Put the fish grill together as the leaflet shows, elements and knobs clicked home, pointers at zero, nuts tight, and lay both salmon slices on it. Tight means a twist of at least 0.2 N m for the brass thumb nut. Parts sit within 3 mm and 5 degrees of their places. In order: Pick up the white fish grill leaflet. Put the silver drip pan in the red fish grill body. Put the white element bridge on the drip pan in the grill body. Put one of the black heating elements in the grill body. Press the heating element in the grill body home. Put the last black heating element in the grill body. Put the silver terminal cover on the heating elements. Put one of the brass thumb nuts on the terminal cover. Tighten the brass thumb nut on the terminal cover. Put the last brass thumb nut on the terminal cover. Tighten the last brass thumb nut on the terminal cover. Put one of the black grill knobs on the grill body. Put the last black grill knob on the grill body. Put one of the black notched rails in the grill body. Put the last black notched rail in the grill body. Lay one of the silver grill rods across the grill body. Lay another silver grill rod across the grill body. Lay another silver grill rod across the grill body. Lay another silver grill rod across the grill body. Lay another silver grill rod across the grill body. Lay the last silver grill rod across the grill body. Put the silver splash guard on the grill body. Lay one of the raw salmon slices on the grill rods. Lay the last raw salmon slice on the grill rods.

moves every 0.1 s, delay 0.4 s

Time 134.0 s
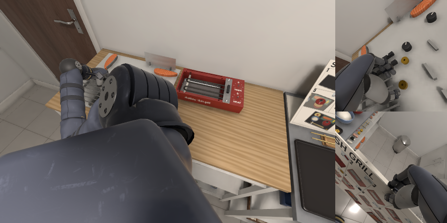C556 R619581169481598508589521460000t515539624i521554625m504550626r488547622l473550609e553507116 L424646384500600500470500404033t515477624i524430625m507430625r490460566l479461559e435614288 E573556

L501522499
L500520500
L499517500
L500513500t500495500i500505500m500504500
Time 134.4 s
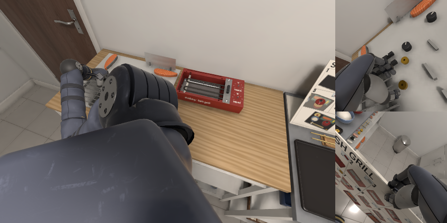C556 R619581169481598509589521460000t515539624i521554625m504550626r488547622l473550609e553507116 L425648384500600500470500404033t515477624i524430625m507430625r490460566l479461559e436615287 E573556

L500507500t500494500m500505500
L500503500501500500500t500494500i500506500m500505500
Lt500495500i500506500m500505500
Lt500496500i500506500m500505500
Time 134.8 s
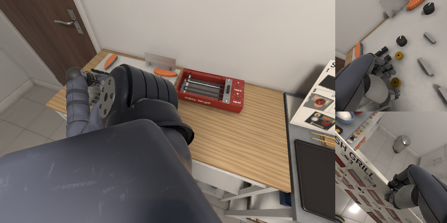C556 R619581169481598509589521460000t515539624i521554625m504550626r488547622l473550609e553507116 L425657383500600499470500404033t515477624i524430625m507430625r490460566l479461559e439617287 E573556

Lt500501500i500506500m499500500
L499500500t501495499i499502499m500502499
Lt501489497i499503498m500504498r500499498l500500498
Lt502487496i499503498m500505498r500500497l501500497
